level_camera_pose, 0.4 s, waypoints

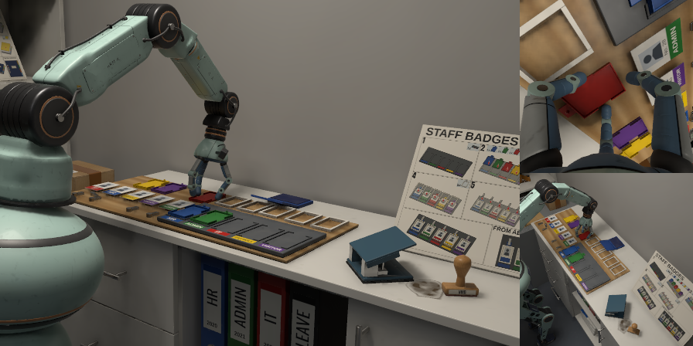R -147 446 1644, -18 96 -23, -98 -15 13, 66, tips 0 -41 146, 35 20 147, -36 21 147. Base. Camera 477, 0 23 97, 100 -2 0
R463611661482596477402485513066t500500500i500500500m500500500 B500500500

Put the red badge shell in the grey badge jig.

R463611661482596477402485513054t500506499i492496498m508496498
